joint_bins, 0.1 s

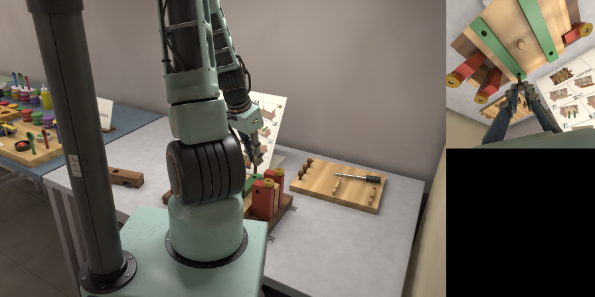R joints -34 22 -33 128 -6 18 49, 471 -35 999, 27 -22 -94, 64 77 0, 16. Torso joints 432. Base. Camera -458 -131 1500, 87 18 -45, 20 -98 0

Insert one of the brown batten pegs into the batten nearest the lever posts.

128 128 128 128 128 128 128 0 128 128 128 128
